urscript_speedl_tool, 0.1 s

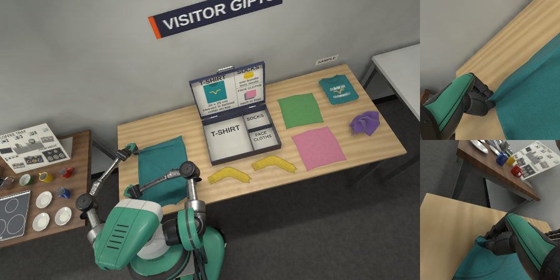R -725 1454 397, 0 100 0, -95 0 32, 0, tips 13 37 125, 22 49 125, 4 51 126, -12 47 122, -28 49 109. L -754 1455 717, 1 100 1, 14 1 -99, 0, tips 14 -40 124, 21 -52 126, 4 -44 124, -13 -47 121, -27 -49 109. Base. Camera 2270, -14 87 47, 99 16 0

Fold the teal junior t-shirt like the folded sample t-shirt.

speedl(in_tool([-0.003, -0.013, -0.036, 0.00, 0.00, 0.00]), a=5) # right
rq_move(255) # right
set_thumb([0.000, 0.000, 0.000]) # right
set_index([0.000, 0.000, 0.000]) # right
set_middle([0.000, 0.000, 0.000]) # right
set_ring([0.000, 0.000, 0.000]) # right
set_little([0.000, 0.000, 0.000]) # right
speedl(in_tool([0.000, -0.002, -0.025, 0.00, 0.00, 0.00]), a=5) # left
rq_move(255) # left
set_thumb([0.000, 0.000, 0.000]) # left
set_index([0.000, 0.000, 0.000]) # left
set_middle([0.000, 0.000, 0.000]) # left
set_ring([0.000, 0.000, 0.000]) # left
set_little([0.000, 0.000, 0.000]) # left
set_base([0.000, 0.000, 0.00])
